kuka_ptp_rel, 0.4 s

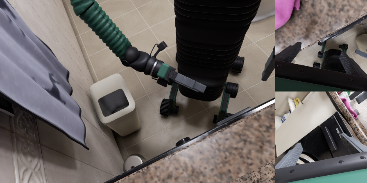R joints 38 84 32 108 63 41 121, 425 22 775, 12 96 -27, 46 18 87, 110. L joints 8 19 2 117 -1 43 -6, 435 241 927, 0 0 -100, 0 -100 0, 110. Torso joints 610. Base. Camera 785 62 1423, -40 -32 -86, -33 92 -19

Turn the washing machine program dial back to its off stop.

R: PTP_REL {A1 10.75, A2 15.48, A3 7.01, A4 -4.60, A5 12.36, A6 -0.49, A7 21.62}
L: PTP_REL {A1 -0.01, A2 0.00, A3 0.00, A4 -0.05, A5 -0.01, A6 0.06, A7 0.02}
